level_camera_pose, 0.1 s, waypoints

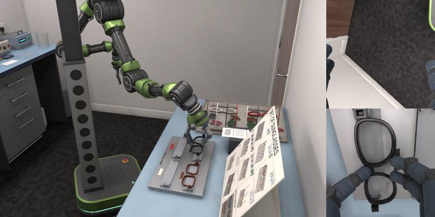R 134 699 1079, 2 100 -3, -96 2 27, 26, tips 0 -22 145, 12 21 147, -12 20 146. L -256 733 1992, 54 84 1, -84 53 -7, 126, tips 0 75 145, 12 -74 147, -12 -74 147. Base. Camera 1652, -1 44 90, 100 2 0
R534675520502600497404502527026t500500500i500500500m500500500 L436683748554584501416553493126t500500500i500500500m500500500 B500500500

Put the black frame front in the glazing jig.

R534678519501600496404502526011t500505499i500496499m500496499 L436683748553585501416553493126
